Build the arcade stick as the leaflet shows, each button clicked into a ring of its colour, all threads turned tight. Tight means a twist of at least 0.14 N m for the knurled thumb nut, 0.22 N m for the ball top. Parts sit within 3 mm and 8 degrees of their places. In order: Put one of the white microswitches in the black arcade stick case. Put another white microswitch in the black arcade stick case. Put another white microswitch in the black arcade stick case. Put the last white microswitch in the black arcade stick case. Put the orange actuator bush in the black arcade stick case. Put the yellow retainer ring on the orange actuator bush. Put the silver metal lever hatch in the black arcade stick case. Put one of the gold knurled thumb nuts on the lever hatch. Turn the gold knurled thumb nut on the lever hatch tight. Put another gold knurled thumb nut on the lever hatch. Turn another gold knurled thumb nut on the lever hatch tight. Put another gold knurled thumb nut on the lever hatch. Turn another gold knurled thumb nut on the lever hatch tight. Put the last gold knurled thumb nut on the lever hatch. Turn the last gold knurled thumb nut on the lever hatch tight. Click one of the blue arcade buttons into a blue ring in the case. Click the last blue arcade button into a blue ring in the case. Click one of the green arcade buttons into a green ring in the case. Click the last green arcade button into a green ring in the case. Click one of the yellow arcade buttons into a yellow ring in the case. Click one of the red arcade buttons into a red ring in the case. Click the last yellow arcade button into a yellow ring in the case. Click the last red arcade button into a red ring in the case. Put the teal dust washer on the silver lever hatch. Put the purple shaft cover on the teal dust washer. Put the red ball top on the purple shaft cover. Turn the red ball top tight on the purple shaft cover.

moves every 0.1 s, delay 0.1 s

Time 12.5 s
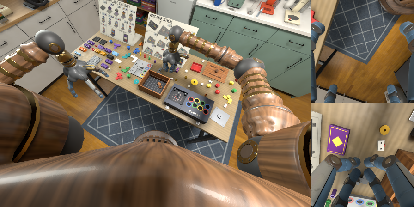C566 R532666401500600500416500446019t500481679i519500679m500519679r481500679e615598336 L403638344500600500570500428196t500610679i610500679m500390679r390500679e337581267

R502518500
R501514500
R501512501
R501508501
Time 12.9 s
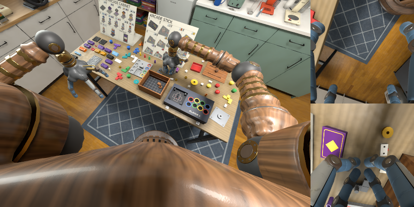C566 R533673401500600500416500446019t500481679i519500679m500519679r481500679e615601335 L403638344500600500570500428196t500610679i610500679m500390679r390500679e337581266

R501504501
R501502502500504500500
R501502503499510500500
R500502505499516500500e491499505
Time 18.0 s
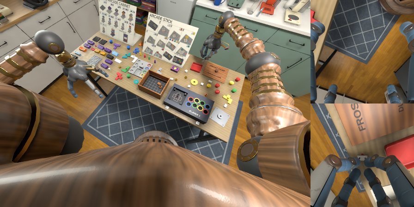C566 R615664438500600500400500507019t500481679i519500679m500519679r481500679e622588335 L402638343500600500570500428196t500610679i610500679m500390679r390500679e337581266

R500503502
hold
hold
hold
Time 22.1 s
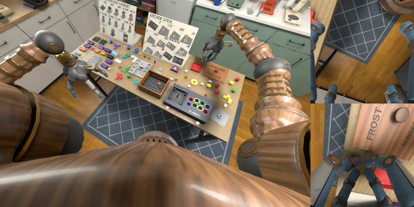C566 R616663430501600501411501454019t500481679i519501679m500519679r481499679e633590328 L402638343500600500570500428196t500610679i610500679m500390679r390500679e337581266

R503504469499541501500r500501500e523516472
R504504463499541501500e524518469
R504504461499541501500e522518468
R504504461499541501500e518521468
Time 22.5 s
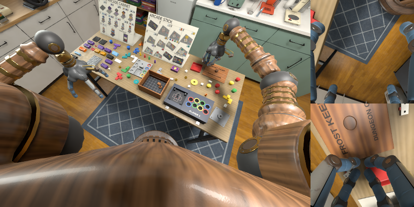C566 R617663417500600501401500514019t500481679i519501679m500519678r481500679e643598316 L402638343500600500570500428196t500610679i610500679m500390679r390500679e337581266

R504504461499542501500
R504504460499543500500
R505504459499543500500
R504504460499542501500e505525468
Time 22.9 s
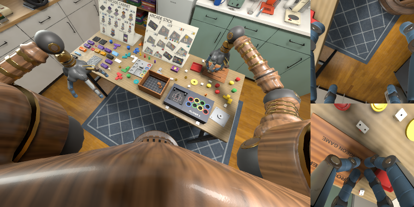C566 R618664399501600501429499570019t500481679i519501679m500519678r481500679e650609300 L402638344500600500570500428196t500610679i610500679m500390679r390500679e337581266

R504504465499538501500e506516473
R503503473498530501500e511500480
R502504482498519501500e512491488
R502503493499508501500e507492496
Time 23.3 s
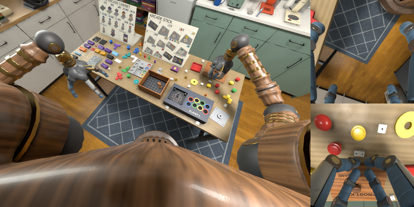C566 R619664384500600501477499597019t500481679i519501679m500519678r481500679e653616287 L402638344500600500570500428196t500610679i610500679m500390679r390500679e337581267

R501503499499502501500
hold
hold
hold
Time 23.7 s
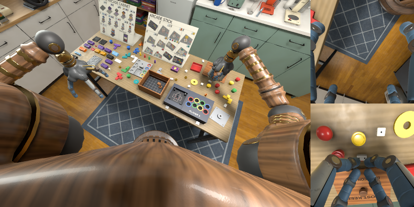C566 R619665381500600501485499599019t500481679i519501679m500519678r481500679e655615285 L402638344500600500570500428196t500610679i610500679m500390679r390500679e337581267

hold
R502502501
hold
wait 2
R501512501e503494501
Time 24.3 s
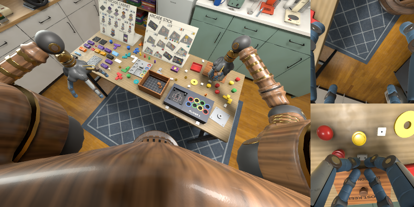C566 R620664381500600500484500599019t500481679i519501679m500519678r481500679e655615285 L402638344500600500570500428196t500610679i610500679m500390679r390500679e337581267

R501521500e506490500
R501521500e504494500
R500517500500500500500
R501513501
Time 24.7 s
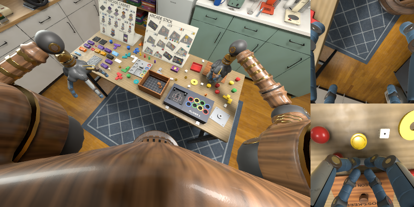C566 R619671381500600500485500599019t500481679i519501679m500519678r481500679e657613285 L402638344500600500570500428196t500610679i610500679m500390679r390500679e337581267

R501511501
R501507501
R500504501500501500500
R498503502500506500500i500499500
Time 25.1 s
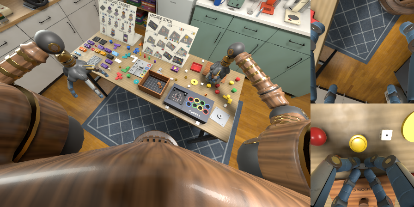C566 R619674381500600500485500599019t500481679i519500679m500519678r481500679e656614285 L402638344500600500570500428196t500610679i610500679m500390679r390500679e337581267

R494503504500512500500r500499500
R490503506500519500500
R487503507499524500500t500500499i501500500
R485503508500528500500e488508512
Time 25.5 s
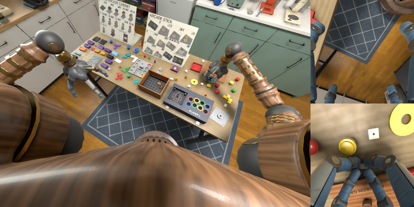C566 R615674383500600500512500599019t500480679i519500679m500519678r480500679e652618287 L402638344500600500570500428196t500610679i610500679m500390679r390500679e337581267

R484503508500529500500
R483502509500529500500m501500501e491502513
R484503509500530500500m501500500r501500500e495496514
R484503509500530500500t500503499i495500498m500495498r506500498e492500512
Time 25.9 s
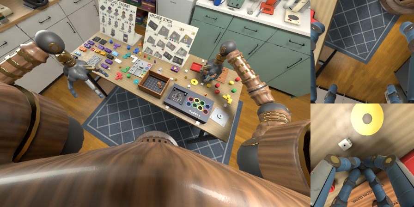C566 R608674387501600500554500584019t500481678i520500679m500519679r481500679e648619292 L402638344500600500570500428196t500610679i610500679m500390679r390500679e337581267

R484502508500529501500i494500497m500495497r506500497e488506511
R485503508500527501500e494498511
R488503507500524500500t500502499e497494511
R491503506500519500500i496501498e495499509
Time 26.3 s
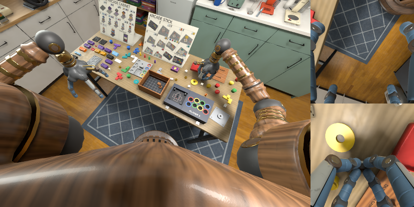C566 R602674389500600500580500559014t500483678i517499677m499517677r483500678e646620296 L402638344500600500570500428196t500610679i610500679m500390679r390500679e337581267

R493503504500513500500e494503505
R497503503501507500500
Rm501497499
hold
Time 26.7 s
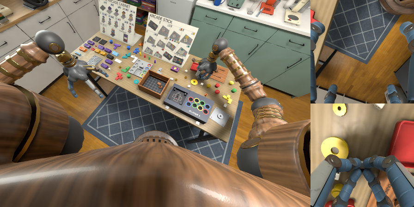C566 R599674391500600500590500544014t500483677i517500677m499517677r483501677e644621298 L403638344500600500570500428196t500610679i610500679m500390679r390500679e337581267

hold
R501492501e507486505
R501482501e512475508
R502478501t500501499i498500499m500498499e511476508
R501482500i499500500m500499500r501499500e508479508
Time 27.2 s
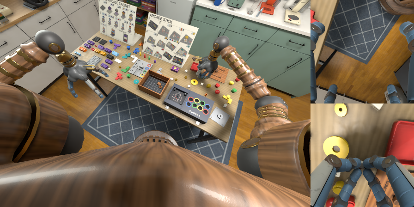C566 R599669390501600501589499545014t500483678i516500677m500516677r484501677e648614299 L402638344500600500570500428196t500610679i610500679m500390679r390500679e337581266

R501490501e505485506
Rt500501500
R501502501r501500499
hold
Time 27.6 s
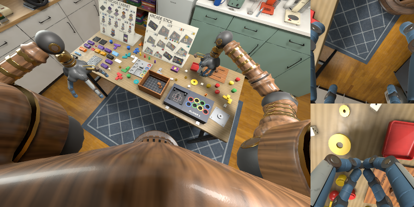C566 R599664391500600500589499545014t500482677i516500677m500516678r484500678e649610300 L402638344500600500570500428196t500610679i610500679m500390679r390500679e337581267

Rt500499500i501500500m500500499r500500499
Rt500487505i516500506m500512504r483500507
Rt500463510i558500511m500542510r442500512
Rt500433507i603500496m500568508r395500496
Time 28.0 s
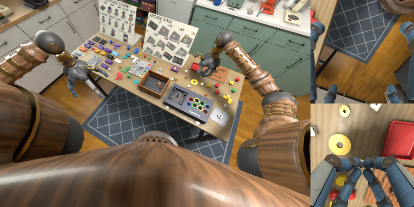C566 R599664390500600500589500545027t500475681i523500680m500522679r477500680e649610300 L402638344500600500570500428196t500610679i610500679m500390679r390500679e337581266

Rt500427498i609500477m500574499r393500478
Rt500454495i577500471m501556493r422500470
Rt500473493m501532492
Rt500489496i515500489m500516495r485500489
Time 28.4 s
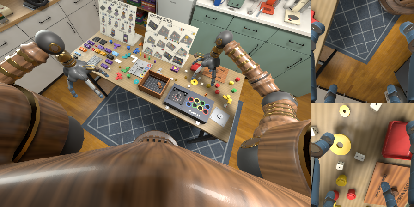C566 R599664390500600500589500545179t500401683i636500665m500600683r363500665e649611300 L402638344500600500570500428196t500610679i610500679m500390679r390500679e337581266

Rr495500495
Rt500495498i503500497
Rt500510499m500496499
R501501501t500514500m500490500
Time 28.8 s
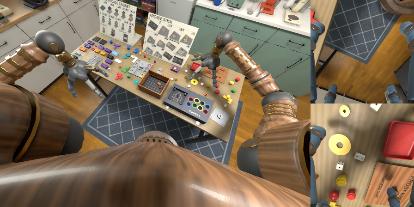C566 R599664390500600500589500545195t500391679i645500658m500609679r358500661e649611300 L402638344500600500570500428196t500610679i610500679m500390679r390500679e337581266

R501499501t500512500m500489500
R501499501t500507500m500489500
R501499501t500504499m500489499
R501499501t500503499m500489499e503490505
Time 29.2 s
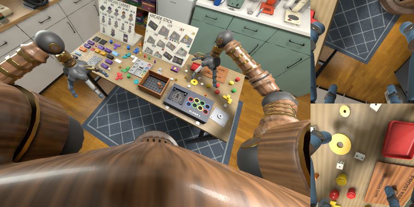C566 R599663390500600500589500545169t500407680i646500657m500596679r359500662e649610300 L402638344500600500570500428196t500610679i610500679m500390679r390500679e337581266

R501498501t500505500m500489500e505485505
R502499501499499500500t500507500m500487500e505485504
R502500501499498501500t500508500m500487500e504488503
R501501501500497501500t500508500m500488500e502492503
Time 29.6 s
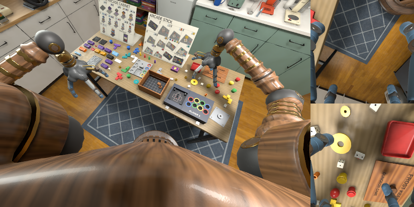C566 R599662390500600500589500546148t500413679i646500657m500581679r359500662e651605301 L402638344500600500570500428196t500610679i610500679m500390679r390500679e337581266

R501501501500496500500t500507500m500488500
R501502500500496500500t500507500m500488500
R501503501500496500500t500508500m500488500
R501503501500495500500t500509500m500488500
